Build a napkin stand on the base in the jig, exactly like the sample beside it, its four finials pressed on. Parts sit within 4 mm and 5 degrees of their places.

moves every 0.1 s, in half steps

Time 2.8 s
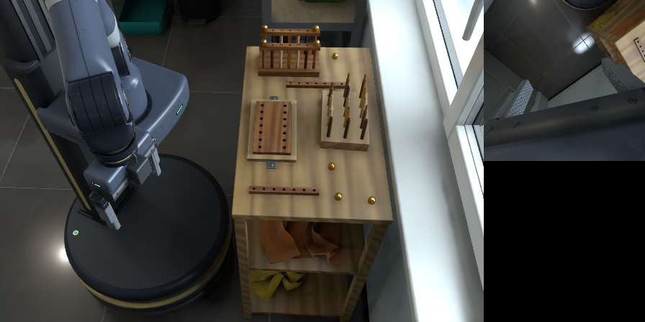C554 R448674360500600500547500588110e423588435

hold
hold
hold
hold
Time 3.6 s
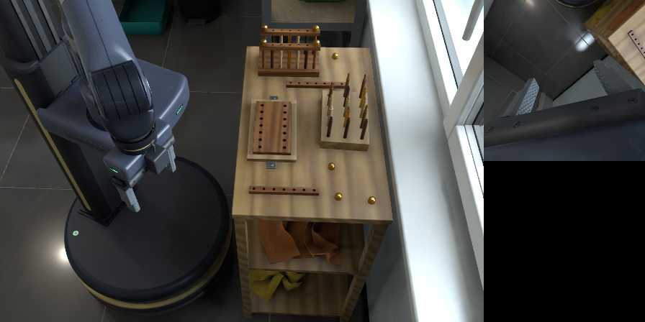C554 R456677368500600499557500582084e423587439

R570524574500520500460
R572524577500520500460
R572524579501520498460
R572524577501520498460
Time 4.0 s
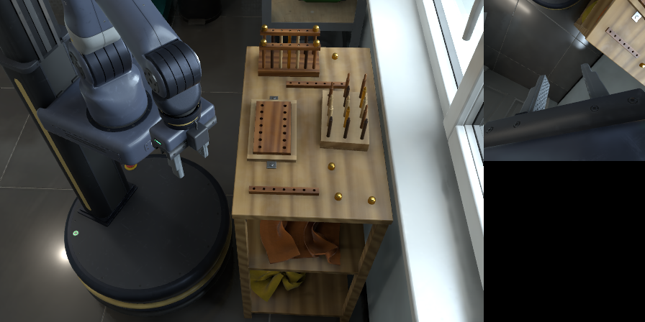C554 R469682383500600499567501574053e425586444

R572524577501520498500
R572524577503520499500
R573524575501520498500
R572524577501520498500
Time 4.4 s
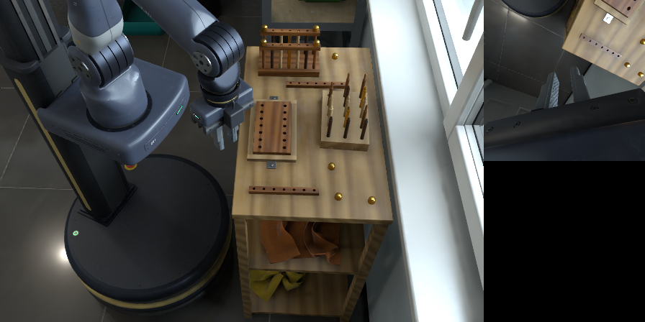C554 R487688401500600499579501561022e428587446

R572524577501520498500
R572526577503520499500
R573526575501520498500
R572524577501520498500
